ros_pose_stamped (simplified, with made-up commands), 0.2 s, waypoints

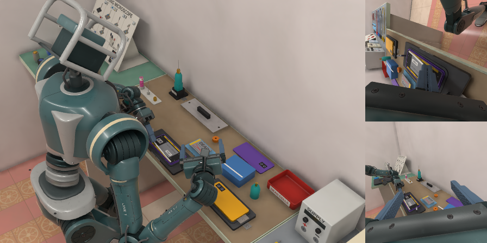R 300 -290 275, 58 81 -7, 81 -56 20, 110. L 316 50 44, 0 -77 -64, 0 64 -77, 0. Base. Camera -321 -1067 1203, 44 63 -64, 82 -57 0
right_pose: {position: {x: 0.3000, y: -0.2898, z: 0.2750}, orientation: {x: -0.613, y: -0.399, z: -0.635, w: 0.250}}
right_gripper: {position: 0.1100}
left_pose: {position: {x: 0.3158, y: 0.0502, z: 0.0443}, orientation: {x: -0.001, y: -0.906, z: 0.423, w: 0.001}}
left_gripper: {position: 0.0000}
base: {forward: 0.0000, left: 0.0000, turn_left: 0.000}

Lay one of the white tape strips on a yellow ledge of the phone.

left_pose: {position: {x: 0.3158, y: 0.0520, z: 0.0443}, orientation: {x: -0.001, y: -0.906, z: 0.423, w: 0.002}}
left_gripper: {position: 0.0003}
